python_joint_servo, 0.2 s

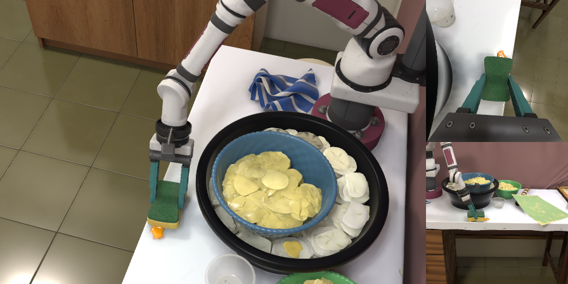R joints 56 47 100 40 33 68, 331 -338 29, 41 3 -91, 8 -100 0, 47. Camera 912 -128 944, -63 -13 -76, -25 97 4
arm.servo_j([0.983, 0.825, 1.752, 0.699, 0.582, 1.184])
arm.gripper.move(0.047)

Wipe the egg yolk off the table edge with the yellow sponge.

arm.servo_j([0.984, 0.833, 1.752, 0.716, 0.574, 1.169])
arm.gripper.move(0.045)
